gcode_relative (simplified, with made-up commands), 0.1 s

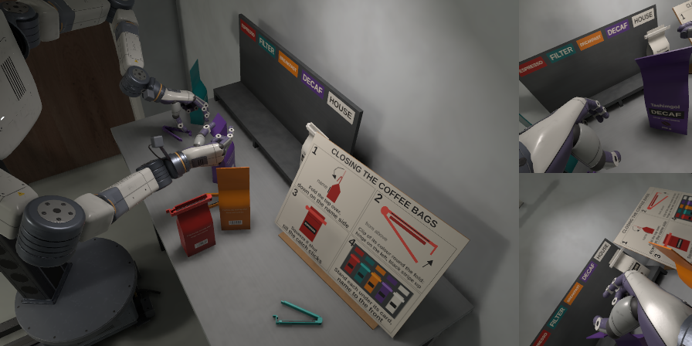R 613 81 232, 26 96 9, 97 -26 1, 22, tips 15 21 125, 15 73 125, 7 44 74, -10 40 66, -21 40 60. L 502 249 116, 35 -15 -92, -85 -47 -25, 62, tips 15 -8 124, 23 -85 125, 6 -85 126, -10 -41 66, -21 -40 59. Base. Camera 745 -743 891, -2 71 -71, 100 4 1

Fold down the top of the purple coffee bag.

T1 G91 G1 X-2.1 Y4.5 Z-6.6 A0.0 B0.0 C0.0 S22.4
T2 G91 G1 X-13.4 Y10.3 Z-8.7 A-0.5 B3.4 C6.2 S61.2
